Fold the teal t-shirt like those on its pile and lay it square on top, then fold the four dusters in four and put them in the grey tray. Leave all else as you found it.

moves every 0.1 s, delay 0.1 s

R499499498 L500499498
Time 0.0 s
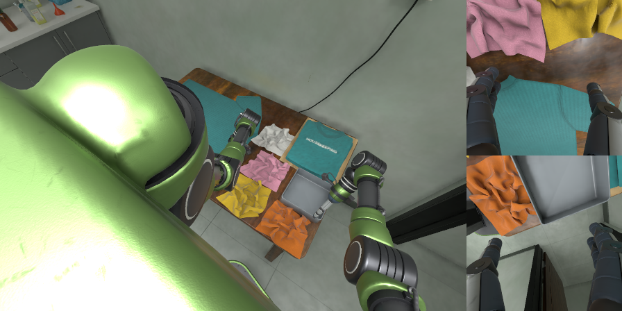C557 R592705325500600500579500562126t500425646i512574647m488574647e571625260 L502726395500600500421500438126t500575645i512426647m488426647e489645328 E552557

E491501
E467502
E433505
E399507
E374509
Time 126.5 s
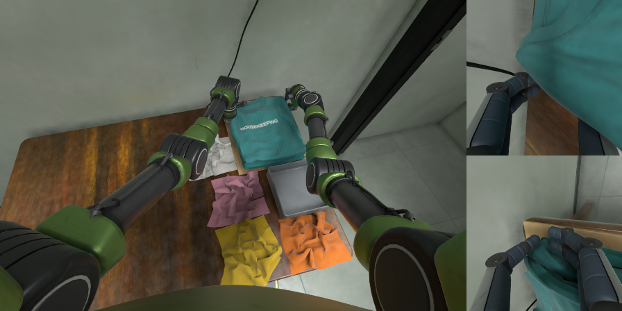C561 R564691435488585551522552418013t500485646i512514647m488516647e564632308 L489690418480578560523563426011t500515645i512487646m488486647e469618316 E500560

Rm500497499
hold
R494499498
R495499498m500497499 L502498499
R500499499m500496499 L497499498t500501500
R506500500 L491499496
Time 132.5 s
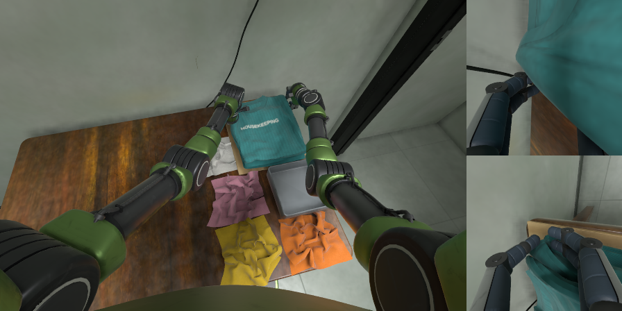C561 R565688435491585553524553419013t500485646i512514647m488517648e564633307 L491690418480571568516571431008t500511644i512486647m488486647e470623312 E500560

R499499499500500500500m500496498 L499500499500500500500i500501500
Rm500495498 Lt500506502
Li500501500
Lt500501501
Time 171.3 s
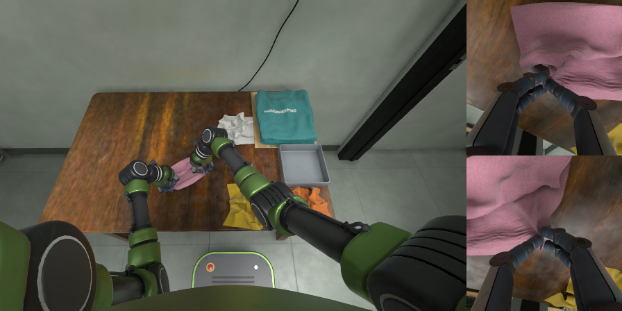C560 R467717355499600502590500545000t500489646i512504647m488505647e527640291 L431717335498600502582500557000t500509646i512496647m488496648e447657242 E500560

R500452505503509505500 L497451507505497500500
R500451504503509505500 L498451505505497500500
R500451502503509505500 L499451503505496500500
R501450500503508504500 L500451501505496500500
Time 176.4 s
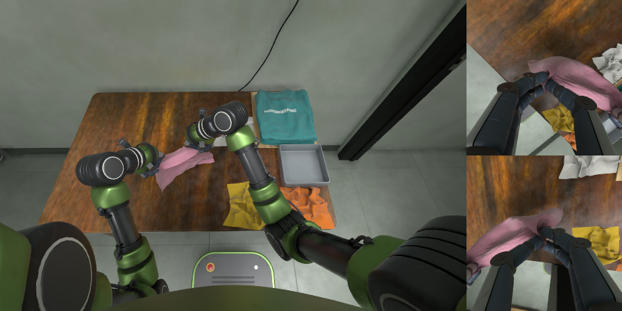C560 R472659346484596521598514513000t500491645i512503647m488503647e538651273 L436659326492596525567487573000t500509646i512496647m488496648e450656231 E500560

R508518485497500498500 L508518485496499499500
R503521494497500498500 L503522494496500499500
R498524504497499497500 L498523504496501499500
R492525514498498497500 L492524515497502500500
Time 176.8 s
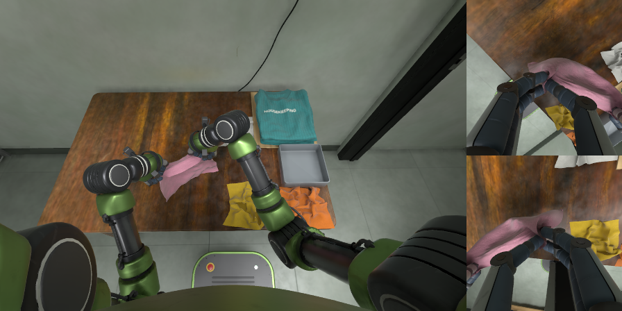C560 R473665343486597518598512513000t500491645i512503647m488503647e540652271 L437665324493597521567489574000t500509646i512496647m488496648e451655227 E500560

R489524522498497498500 L489524522498503500500
R487521525498497499500 L487522525498503499500
R487519526498497500500 L486519526
R486517527498497500500 L486517526499502498500
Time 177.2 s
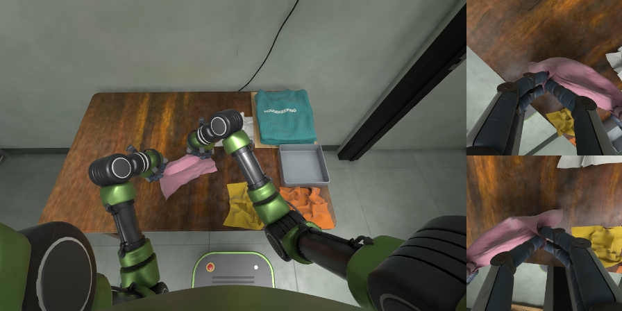C560 R470672349488598516598510515000t500491645i512503647m488503647e538651274 L434672330494598519568490572000t500509646i512496647m488496648e450656232 E500560

R487516527 L486516527499503499500
R486515527499498500500 L486516527499503499500
R487516527499498500500 L486516527499503499500
R487518526500497500500 L487517525
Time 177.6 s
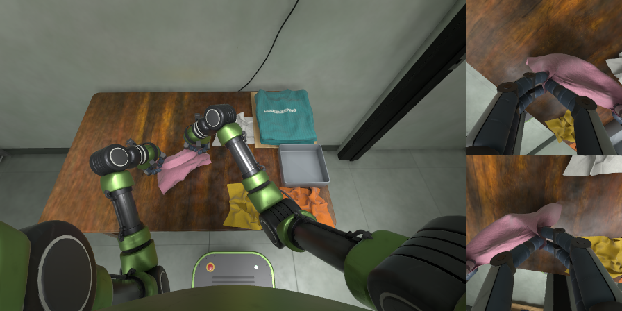C560 R465678359488598513598510518000t500491645i512503647m488503647e533646283 L429678340496598517571491570000t500509646i512496647m488496648e446657242 E500560

R488519525 L487518525500502500500
R488520523500497500500 L488520524500502501500
R489520523 L488521523500503501500
R489521523501498500500 L489522522
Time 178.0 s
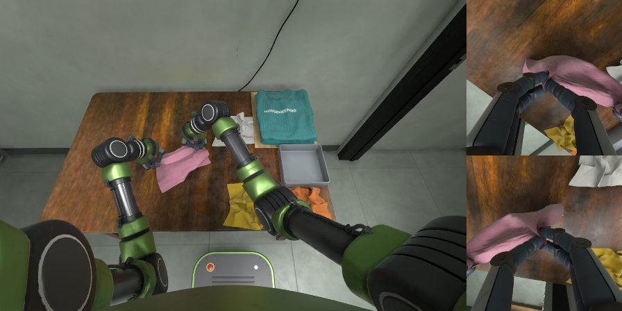C560 R461685367487598512597510521000t500491645i512503647m488503647e529641290 L425685348496599517572491569000t500509646i512496647m488496648e444657249 E500560

R489522522501498500500 L489522522500503500500
R489524522501498500500 L489523522
R489524521501498500500 L489524522500502501500
R490524521500498499500 L489524521500502501500
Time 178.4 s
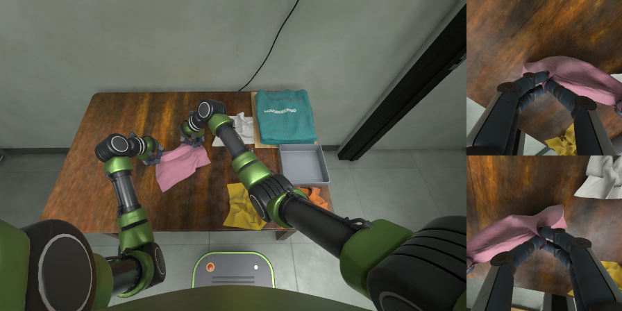C560 R457692374487598512597509523000t500491645i512503647m488503647e525635297 L421692355497599516574491567000t500509646i512496647m488496648e441656255 E500560

R491523519500498499500 L490524519
R492521517501498499500 L492522517500502501500
R493520514501498500500 L493520514
R494516511 L495516511
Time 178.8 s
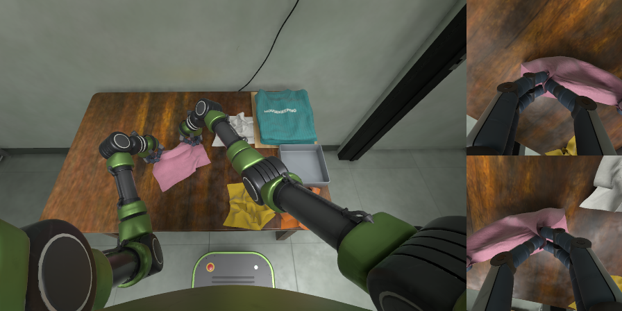C560 R454699380488599512596508525000t500491645i512503647m488503647e522628303 L418699360496599516575492565000t500509646i512496647m488496648e440656259 E500560

R497512507 L496512508
R499507504 L498508505500501500500
hold
hold
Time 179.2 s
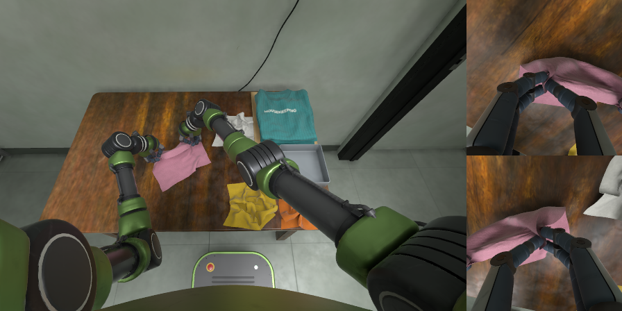C560 R453703382488599512596508526000t500491645i512503647m488503647e518618310 L417703363496599516576492565000t500509646i512496647m488496648e438655263 E500560

L501499499
hold
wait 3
R501498497
hold
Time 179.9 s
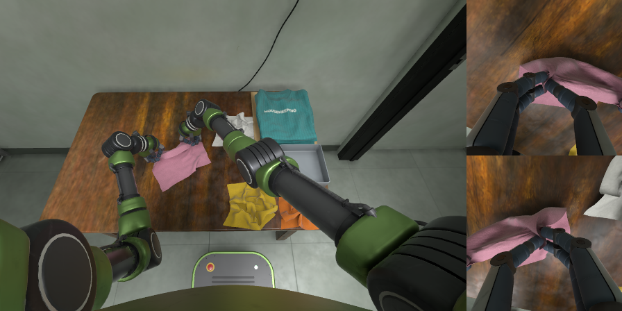C560 R453703383488598512596508526000t500491645i512503647m488503647e517618311 L417703363496599516576492564000t500509646i512496647m488496648e438655263 E500560

hold
hold
R502498498
hold
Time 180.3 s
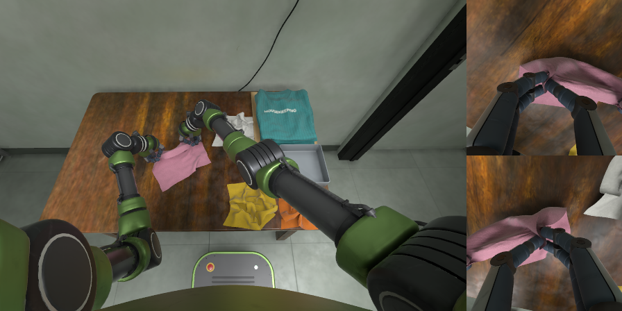C560 R453703382488598512596508526000t500491645i512503647m488503647e518619310 L417703363496599516576492564000t500509646i512496647m488496648e438655263 E500560

hold
hold
R501498498e500504500 L501498499e500504501
Re502513497 Le499509502
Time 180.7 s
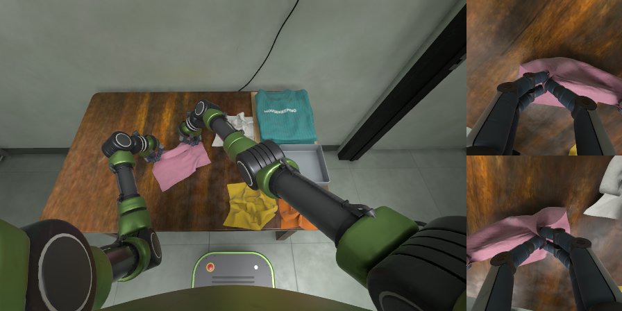C560 R453703382488598512596508526000t500491645i512503647m488503647e518619310 L417703363496599516576492564000t500509646i512496647m488496648e438655263 E500560

R501498498e503523495 Le499515502
Re504530494 Le498519504
Re504533494 Le498523504
Re503533495 Le498524505
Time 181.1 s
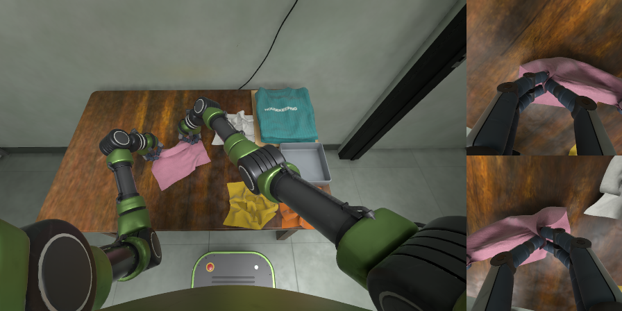C560 R451698383488598513596508525000t500491645i512503647m488503647e517623307 L415698364497599516577492564000t500509646i512496647m488496648e436655264 E500560

Re502530496 Le498524505
Re501526498 Le499522505
R501499499e501520499 L501500499e498518505
R501500499e500514500 Le499514504
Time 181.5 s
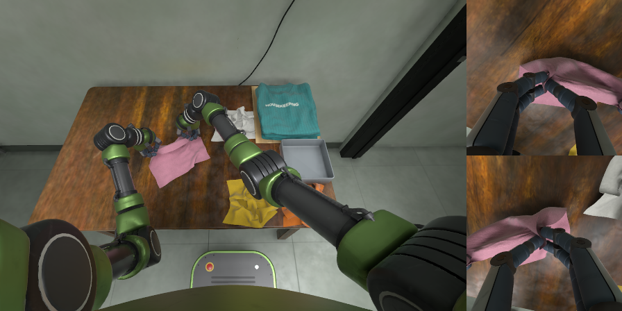C560 R449695384488598513597508524000t500491645i512503647m488503647e515630306 L413695366497599516577492563000t500509646i512496647m488496648e432659266 E500560

Re499507501
hold
hold
hold
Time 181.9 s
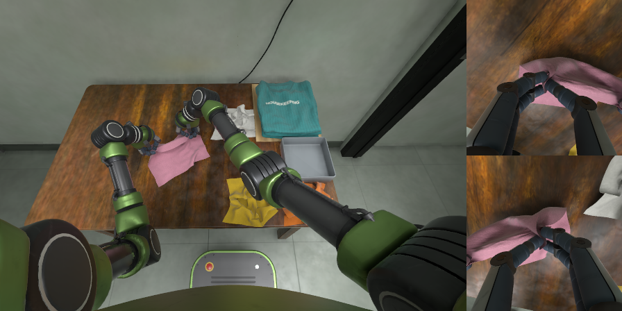C561 R449687382488598513596508525000t500491645i512503647m488503647e516624305 L413687363497599516577492564000t500509646i512496647m488496648e433653264 E500560

R502500496500497499500 L502500495500499500500
R502501494499494499500 L504501489499498500500
R503503491499490498500 L506503482499497500500
R504505488498488498500 L508505477498496500500
R506508486498486497500 L510508475497496500500
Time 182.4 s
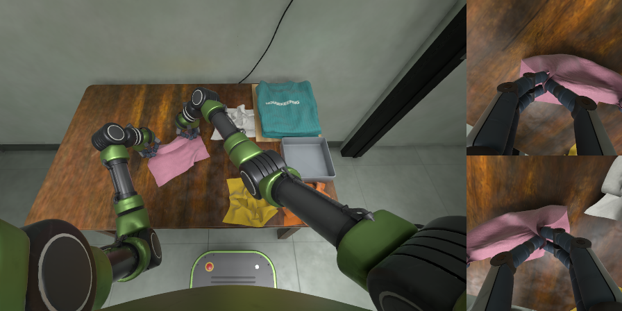C560 R449688380489599511594507533000t500491645i512503647m488503647e516623305 L414688359496599515575493566000t500509646i512496647m488496648e434654260 E500560

R507510484497486497500 L511510474496497500500
R508511483497488496500 L512512476496499499500
R509513483497491496500 L511513478495500499500
R510515483498493495500 L512515480495502500500
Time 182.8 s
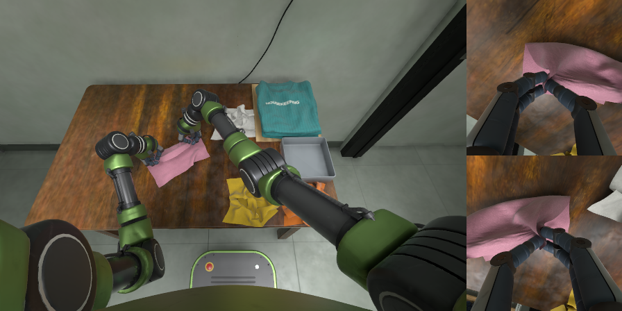C560 R451691376491599507589505545000t500491645i512503647m488503647e515622306 L417691352496599511573495568000t500509646i512496647m488496648e437655256 E500560

R511517483498494495500 L512517482494504500500
R512519484498495495500 L511519484495506500500
R511520485498495495500 L510521486495506500500
R510522487498496496500 L509522488495505500500
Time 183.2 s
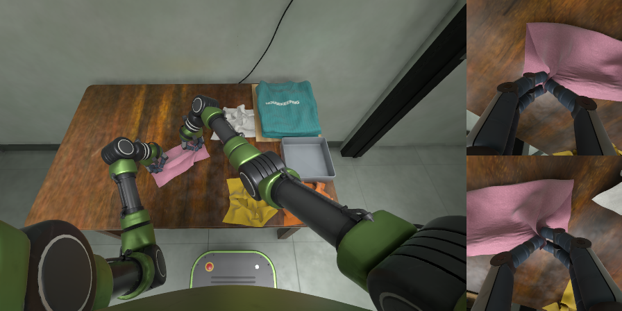C560 R454697371496600504586501550000t500491645i512503647m488503647e515624305 L420697347497600506576499565000t500509646i512496647m488496648e438655252 E500560

R508522489499496496500 L508522490496504500500
R507521491499497497500 L507522491496504499500
R506520492499497497500 L505520493497503499500
R505517494 L504517494
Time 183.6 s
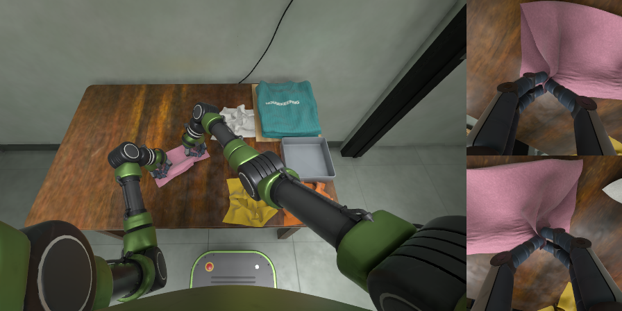C560 R457704368500600502584499554000t500491645i512503647m488503647e515623304 L423704344498600501579501561000t500509646i512496647m488496648e439655251 E500560

R504514495499498498500 L503514496498502500500
R503508497 L502509497499501500500
hold
hold
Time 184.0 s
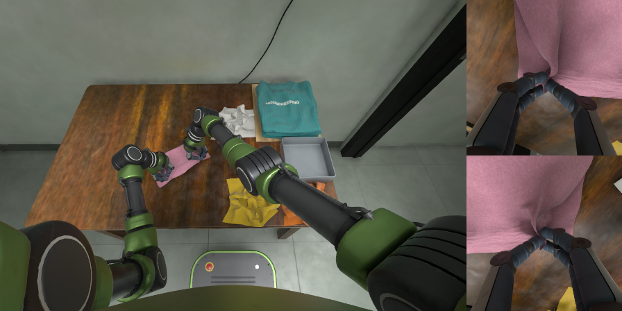C560 R458709366502600501583498556000t500491645i512503647m488503647e513620307 L423708343498600499580502560000t500509646i512496647m488496648e439655251 E500560

hold
hold
R502501500t500509496i500493497m500495497 L500502498t500490495i500507496m500508496
R504504501t500498499i500506499m500507499 L498504497t500502498i500495499m500495499
R505504501t500485500i500519500m500520500 L497504497t500515500i500481500m500481500
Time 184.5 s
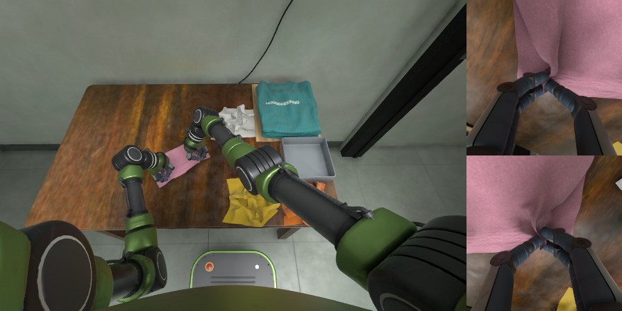C560 R458709366502600501583498556000t500491645i512504647m488503647e513620307 L423709343498600499580502560000t500509646i512496647m488496647e439655251 E500560

R505502501t500481501i500521500m500522501 L497502497t500520500i500479500m500480499
R505500501t500482501i500520501m500520501 L497500497t500519500i500480500m500479499
R504499501i500512500m500511500 L498499496t500510500m500488500
R505499501t500494500i500506500 L497499496t500503500m500494500
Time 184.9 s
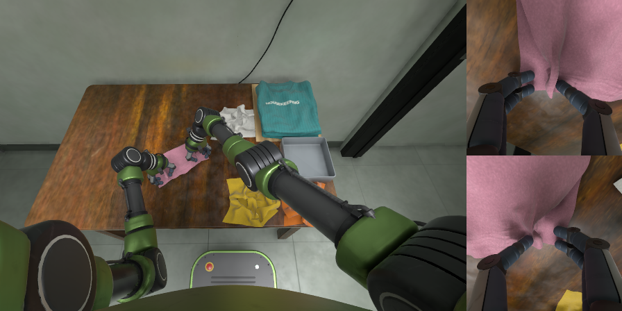C560 R459710367502600501583498556035t500473646i512524647m488525647e513618308 L422710342498600499580502560035t500528645i512476647m488476646e439655250 E500560

R505499501t500496500 L497499496i500498500
R505499501 L497500497
R505499501 L497499497
R505499501 L497499497
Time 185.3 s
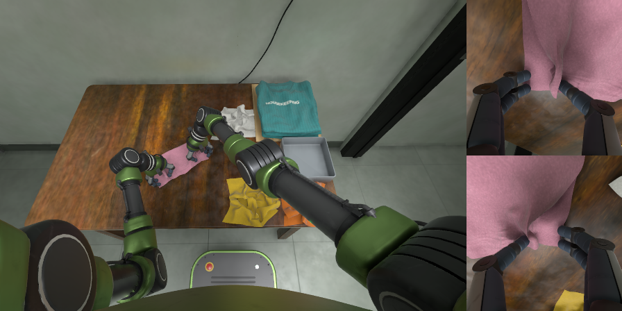C560 R460710368502600501583498556043t500468646i512528647m488528647e513617310 L421710341498600499580502560040t500529645i512472647m488472647e439655250 E500560

R505499501t500501500 L497499496
R505499500 L497499496
R505499500t500502500
L498499498
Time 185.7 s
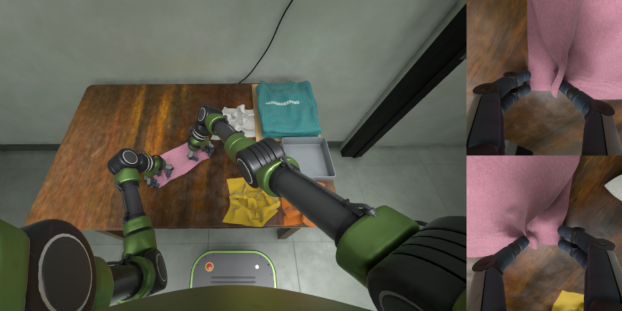C560 R461710369502600501583498556042t500469646i512528647m488528647e514617310 L420710340498600499580502560040t500529645i512472647m488472647e439655249 E500560

Rt500502500
R502499499t500502500 L500499499
Rt500502499
Rt500502499
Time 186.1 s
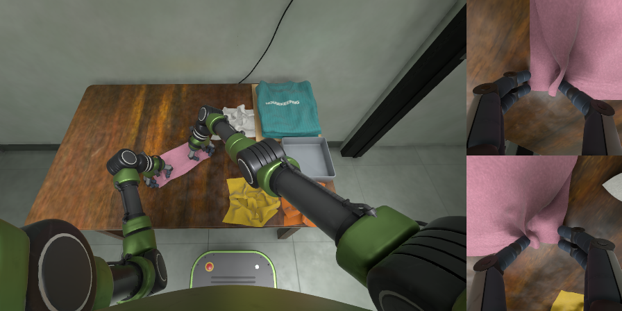C560 R462710369502600501583498556041t500470645i512528647m488528647e514617310 L419710340498600499580502560040t500529645i512472647m488472647e439655249 E500560

hold
Rt500501500
hold
Rt500503501i500495500m500496500 Lt500496500i500504500m500504500
R500498497t500511501i500487500m500488500 L502498500t500488500i500512500m500512500
R499497497t500511500m500488500 L503497501t500488500i500512500
R498497496t500512500i500487500m500488500 L504497502t500488500i500512500m500512500
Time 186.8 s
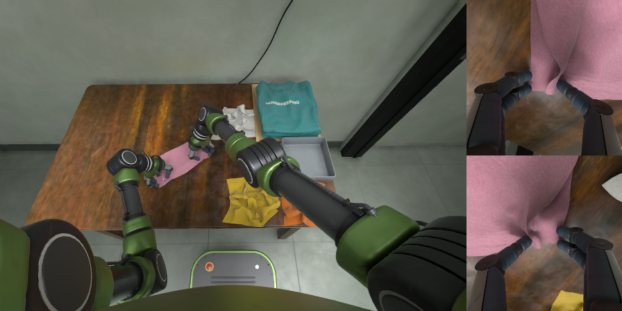C560 R462710369502600501583498556033t500474646i512524647m488525647e514617310 L419710340498600499580502560033t500525646i512476647m488476647e439655249 E500560

R498497496t500503499i500497499m500498499 L504498502t500498499i500502499m500502499
R497498496t500507498i500495498m500495498 L505499502t500494498i500504499m500504499
R497498496t500511496i500492497m500492497 L505499502t500497500i500502500m500502500
R497498496t500502501i500497501m500498501 L505499502t500495499i500504499m500503499
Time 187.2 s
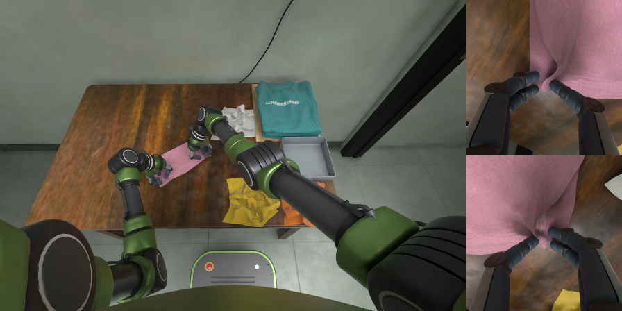C560 R460709368502600501583498556011t500486645i512513646m488514646e514618309 L421709341498600499580502560013t500515645i512485646m488485646e439655250 E500560

R497498496t500501501i500498501m500498501 L504499502t500494498i500505499m500505499
R497499495t500496502i500502501m500503501 L504499501t500501500i500499500m500499500
R497499495t500504499i500497499m500497499 L505499502t500498500i500501500m500502500
R497499495t500508497i500494498m500494498 L505499502t500495499i500504499m500504499
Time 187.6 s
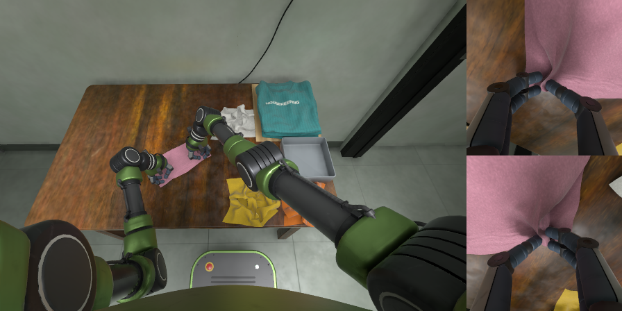C560 R459709368502600501583497556006t500488645i512510646m488512646e513618308 L422709341498600499580502560006t500511644i512488646m488488646e439655250 E500560

R498499496t500510496i500492497m500492498 L505499502t500492497i500506498m500506498
R499499497 Lt500493497i500506498m500506498
Rt500504499i500496499m500497499 Lt500495498i500505499m500505499
R501501498t500502500i500498500m500499500 L501502499
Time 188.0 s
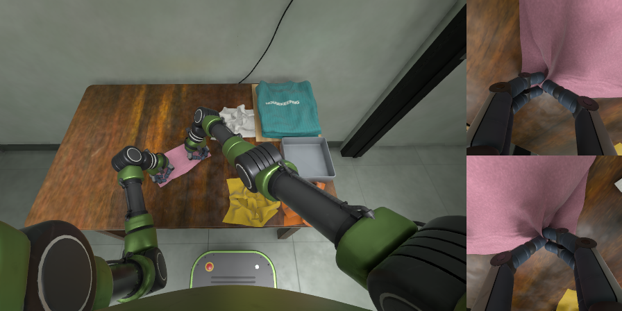C560 R458709367502600501583498556000t500494643i512506645m488507645e513618308 L423709342498600499580502560000t500506642i512492644m488492644e439655251 E500560

R501503498t500501500 L501504499
R501503498t500500501i500499500m500500501 L501504499
Rt500499501m500501501 Lt500496499
Ri500499500 Lt500497499i500502499m500502499
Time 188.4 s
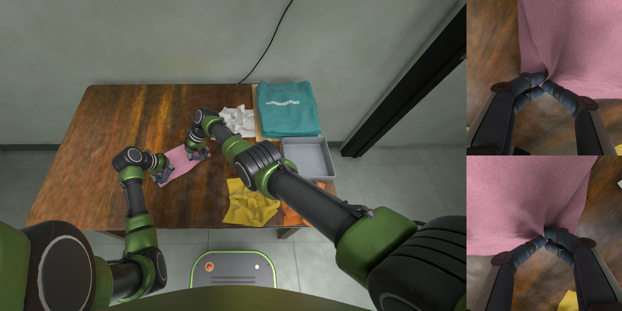C560 R458710367502600501583498556000t500494644i512507646m488508646e512617309 L423710342498600499580502560000t500506643i512493645m488493645e439655251 E500560

Rt500498501 Lt500498500m500501500
Ri500499500 Lt500499500i500501500
Lm500500501
Lt500500501i500500501
R503500499t500494501i500503500m500504500 L500501499t500504501i500497501m500496501
R504501500t500485502i500512501m500512501 L498501498t500513502i500488501m500487501
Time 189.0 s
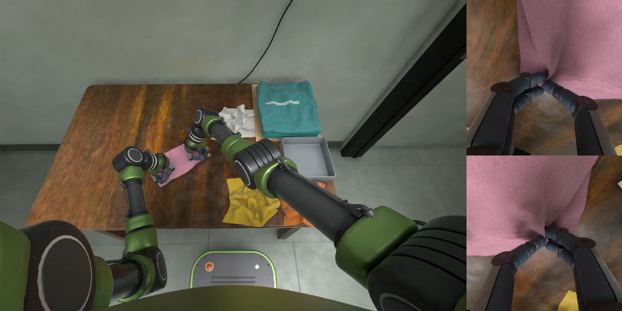C560 R458710367502600501583498556000t500494644i512507646m488508646e512617309 L423710342498600499580502560000t500507644i512492646m488493646e439655251 E500560

Rt500477502i500521501m500519501 L497500497t500522502i500480501m500480501
R505501500500501500500t500478501i500520500m500518500 L497500496t500522502i500481501m500480501
R505501500t500480501 L497500496t500520501i500487500
R506501500500502500500t500484501 L498501496t500515500
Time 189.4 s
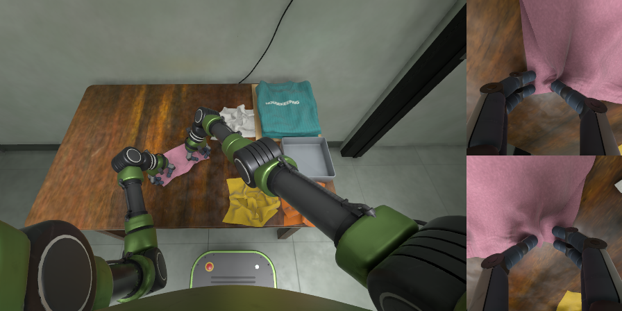C560 R458710368502600501583498556028t500478645i512523647m488524647e512616310 L422710342498600499580502560029t500522645i512476647m488477647e439655251 E500560

R505501500t500487501 L498501497t500512500
R505501500t500490501 L498501496
R505502500500501500500 L497501496
R506502500t500496501 L497501496t500502500
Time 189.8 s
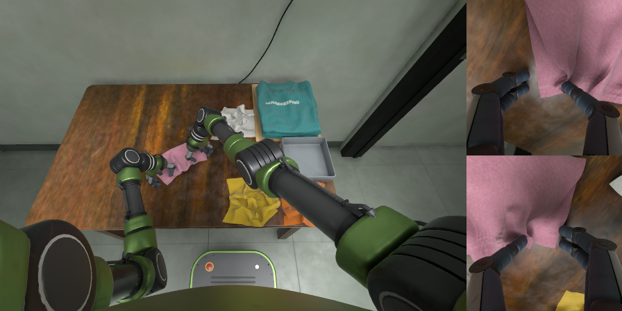C560 R460710368501600501584498554048t500465645i512530647m488529646e513617310 L421710341499600499580502560049t500536645i512470647m488470647e439655250 E500560

R506502500500501499500t500499501 L497501496t500500501
R506502500500502499500t500501501 L497501496t500498500
R506502501t500503501 L497501496t500496500
R506502501t500505500 L497501496t500494500
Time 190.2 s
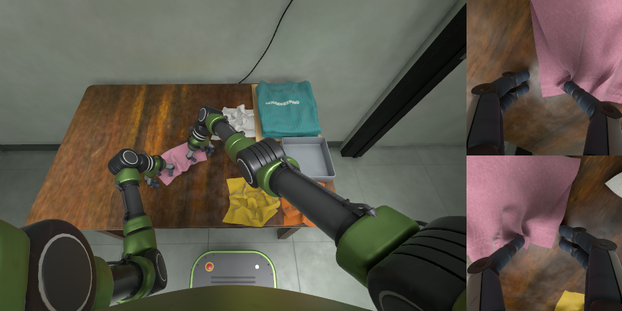C560 R460710369501600501585499553052t500461646i512530647m488530646e514617310 L420710340499600500580501560051t500539645i512470647m488470647e439655250 E500560

R506502500501501499500t500507500 L498501497t500493500
R505502499501501499500t500507500 Lt500494501
Rt500507500 Lt500494500
R503502499t500506500
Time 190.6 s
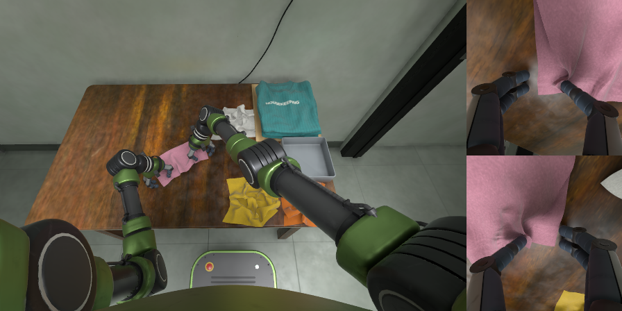C560 R462710370501600501585499552047t500466646i512530647m488530646e515618310 L419710340499600500580501560045t500533645i512470647m488470647e439655250 E500560

Rt500505500 Lt500496500
L500501499
hold
Lt500499501
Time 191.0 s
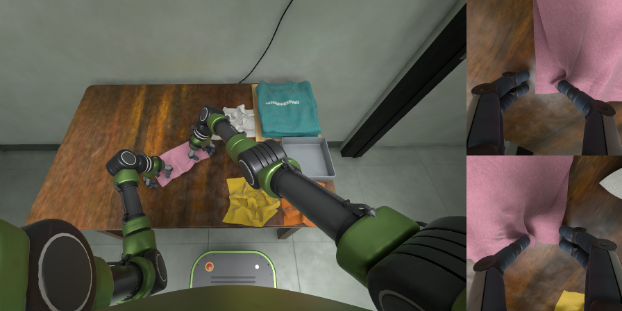C560 R462710370501600501586499552043t500470646i512530647m488530646e515618310 L419710340499600499580501560042t500529645i512470647m488470647e439655250 E500560

Lt500500501
hold
R503501498502501500500t500501500 L500500498t500501500
R503499498503501500500 L499497498
R504498499504500501500t500500499 L497497496t500501500
R505497500504500501500 L496496496t500501500
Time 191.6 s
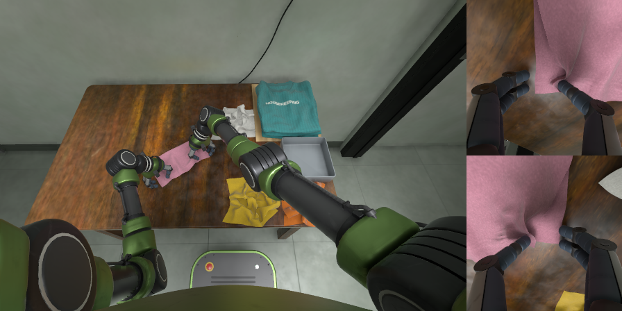C560 R462710370501600502586498551042t500471646i512530647m488530646e516623307 L419710339499600499580502560043t500530646i512470647m488470647e439655249 E500560

R507497501504500502500t500499500 L495497494
R508497501504500502500 L494498494
R510498503504500502500 L493498493
R512499504504500502500t500499500 L492498493
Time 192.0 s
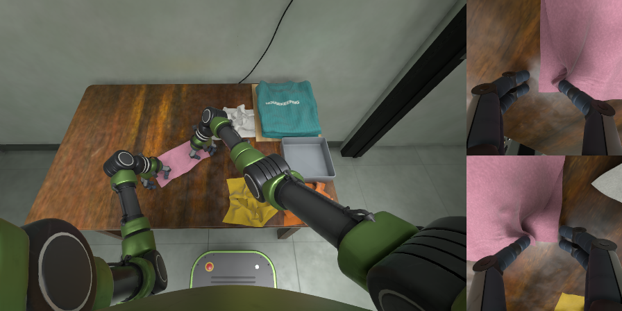C560 R463709370499600506586498551043t500470645i512530647m488530646e519627303 L417709338498600499580502560043t500531646i512470647m488470647e439655248 E500560

R513499505 L491499493
R513499506 L492499493
R510499505501500501500 L494499494
hold
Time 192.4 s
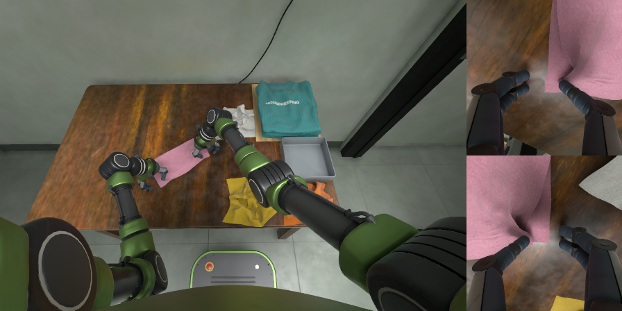C560 R467709372497600509586498551044t500469645i512530647m488530646e522629302 L414709336498600499580502560044t500531646i512470647m488470647e439655248 E500560

R503499500
hold
hold
hold
hold
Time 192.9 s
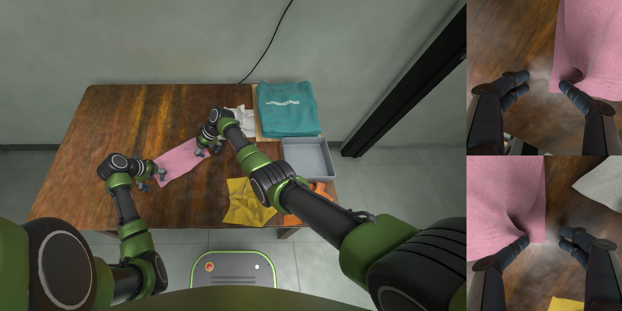C560 R468709373497599510586498551044t500469645i512530647m488530646e523630302 L413709335498600499580502560044t500531646i512470647m488470647e439655248 E500560

hold
hold
R500500500
hold
hold
R501499499
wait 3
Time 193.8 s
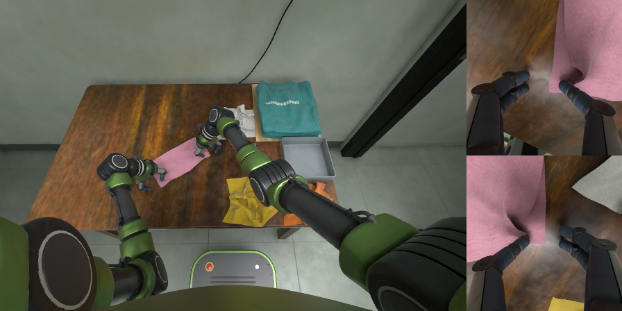C560 R468709373497599510586498551044t500469645i512530647m488530646e522629302 L413709335498600499580502560044t500531646i512470647m488470647e439655248 E500560

R506499501 L497499495
R510498503 L492497491
R514496506 L486495489
R515494508 L482492490
R511492510 L480490494
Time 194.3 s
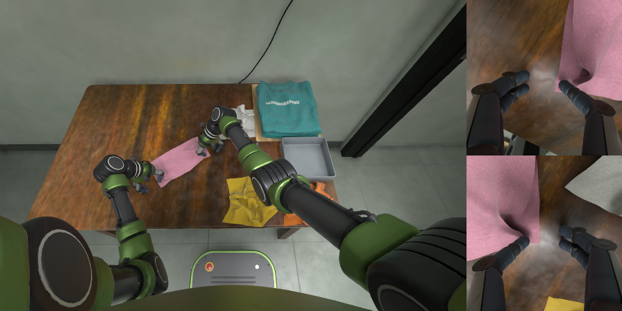C560 R471709374497599510586498551044t500469645i512530647m488530646e523629303 L411708333498600499580502560044t500531646i512470647m488470647e439655247 E500560

R506490511500501500500 L480488498501500501500
R502487512500502500500 L480485502502500502500
R499485512500504500500 L481483505503500502500
R497482512500505500500 L482480508503500503500
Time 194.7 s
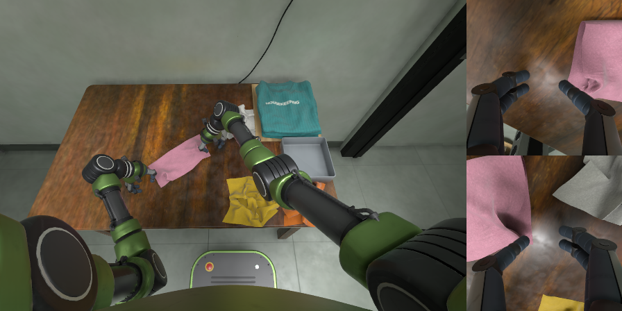C560 R472706378497599510587498550044t500469645i512530647m488530646e524627305 L404705332498600500580502560044t500531646i512470647m488470647e438655249 E500560

R494480511500506500500 L484478512504500503500
R491478512500507500500 L485475516504500504500
R488477511500508500500 L486474521505500504500
R487478510501508500500 L488475522504500504500
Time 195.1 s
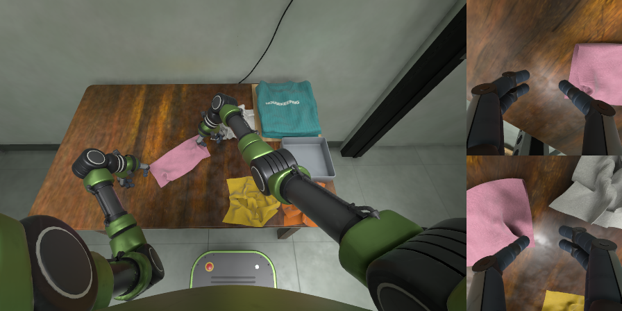C560 R470700382498600509590498544044t500469645i512530647m488530646e523625308 L399698337494600504580502560044t500531646i512470647m488470647e436655252 E500560

R487481508501506500500 L491479521504500503500
R491487504500504500500 L495486514
R496492502500502500500 L498492507
hold
